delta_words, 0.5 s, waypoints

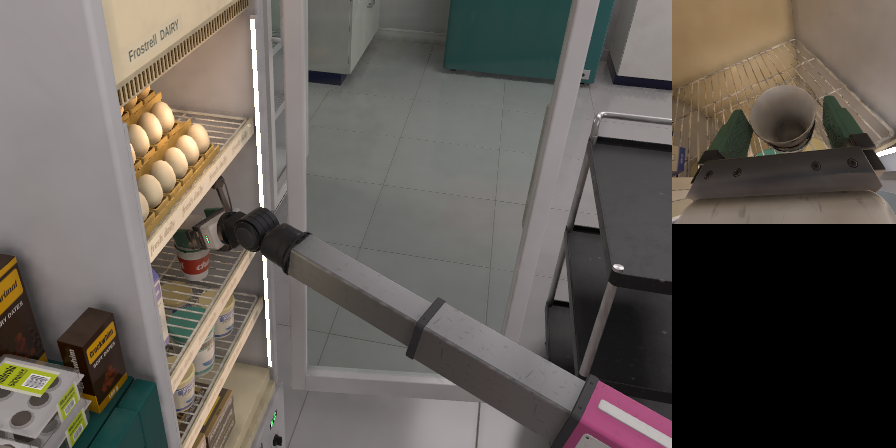R -284 800 1171, -79 34 52, 55 0 83, 88. Camera 1821, 1 56 83, 100 -2 0

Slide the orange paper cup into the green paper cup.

R right 99 near 66
